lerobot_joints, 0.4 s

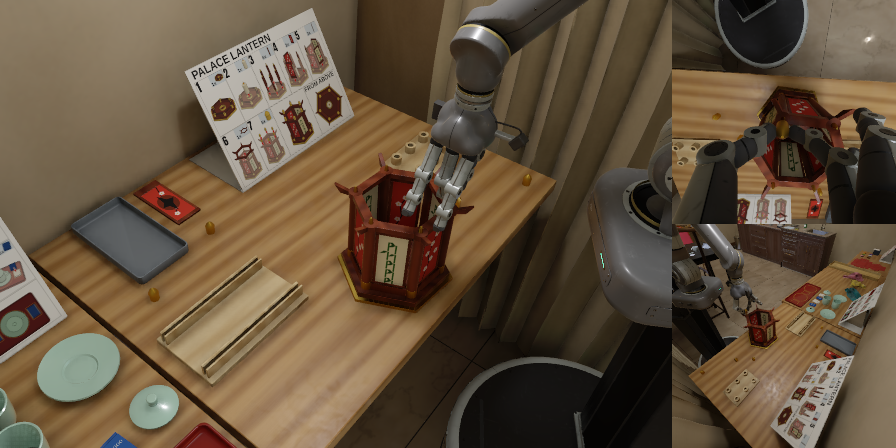R joints 22 2 9 137 -10 46 -88, 395 -72 245, 2 3 -100, 49 87 3, 14, tips 0 -22 175, 30 99 175, 0 15 177, -30 103 173. Torso joints 806. Base. Camera 488 805 969, 10 -71 -69, -99 -15 2
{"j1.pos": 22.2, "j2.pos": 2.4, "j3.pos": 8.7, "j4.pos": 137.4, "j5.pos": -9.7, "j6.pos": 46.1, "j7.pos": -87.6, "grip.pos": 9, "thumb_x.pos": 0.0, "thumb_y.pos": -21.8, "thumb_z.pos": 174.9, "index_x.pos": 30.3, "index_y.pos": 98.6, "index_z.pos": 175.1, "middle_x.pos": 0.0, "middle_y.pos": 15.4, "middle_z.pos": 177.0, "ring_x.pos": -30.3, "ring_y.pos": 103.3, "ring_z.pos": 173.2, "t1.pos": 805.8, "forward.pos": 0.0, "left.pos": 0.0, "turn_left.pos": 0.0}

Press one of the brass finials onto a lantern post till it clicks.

{"j1.pos": 22.3, "j2.pos": 2.7, "j3.pos": 8.6, "j4.pos": 137.6, "j5.pos": -8.8, "j6.pos": 45.4, "j7.pos": -88.3, "grip.pos": 0, "thumb_x.pos": 0.0, "thumb_y.pos": 1.6, "thumb_z.pos": 164.3, "index_x.pos": 30.3, "index_y.pos": 98.3, "index_z.pos": 175.3, "middle_x.pos": 0.0, "middle_y.pos": -18.1, "middle_z.pos": 158.9, "ring_x.pos": -30.3, "ring_y.pos": 108.3, "ring_z.pos": 169.8, "t1.pos": 805.8, "forward.pos": 0.1, "left.pos": 0.0, "turn_left.pos": 0.0}
